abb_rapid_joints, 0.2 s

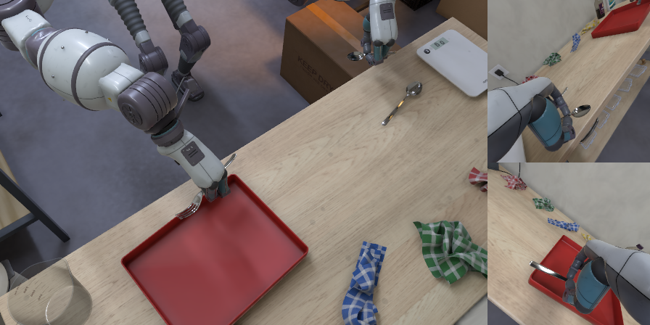R joints 132 42 -90 62 85 -60 13, 1009 -348 951, -1 1 -100, 99 16 -1, 0, tips 24 46 134, 28 66 135, 9 55 83. L joints 91 18 -10 84 -146 100 173, 917 239 923, -1 -1 -100, -92 38 1, 0, tips 25 -47 133, 27 -68 135, 9 -55 79. Torso joints 278. Base. Camera 1400 -527 1790, -41 29 -87, 58 82 0
T_ROB_R: MoveAbsJ [132.4,42.2,-89.6,62.2,84.9,-60.2,12.8], vmax, fine, tool0;
T_ROB_R: g_MoveTo 0.0;
T_ROB_R: Set_thumb [23.9,46.5,133.7];
T_ROB_R: Set_index [28.0,65.9,135.0];
T_ROB_R: Set_middle [8.6,55.2,82.9];
T_ROB_L: MoveAbsJ [91.3,17.9,-10.1,84.3,-145.6,100.0,172.6], vmax, fine, tool0;
T_ROB_L: g_MoveTo 0.0;
T_ROB_L: Set_thumb [25.1,-46.7,133.0];
T_ROB_L: Set_index [27.4,-68.1,134.9];
T_ROB_L: Set_middle [8.8,-55.5,79.1];
Set_torso [277.6];
Set_base [0.0,0.0,0.0];

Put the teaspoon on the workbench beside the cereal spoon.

T_ROB_R: MoveAbsJ [131.4,38.1,-89.5,54.1,85.8,-58.3,8.8], vmax, fine, tool0;
T_ROB_R: Set_thumb [24.8,50.4,131.8];
T_ROB_R: Set_index [28.6,62.4,133.0];
T_ROB_R: Set_middle [8.6,55.2,83.1];
T_ROB_L: MoveAbsJ [92.2,16.0,-9.6,80.3,-149.7,97.0,172.5], vmax, fine, tool0;
T_ROB_L: g_MoveTo 0.4;
T_ROB_L: Set_thumb [26.0,-49.9,131.9];
T_ROB_L: Set_index [27.5,-65.7,133.6];
T_ROB_L: Set_middle [8.8,-55.5,79.0];
Set_torso [276.7];
Set_base [0.1,0.0,0.0];
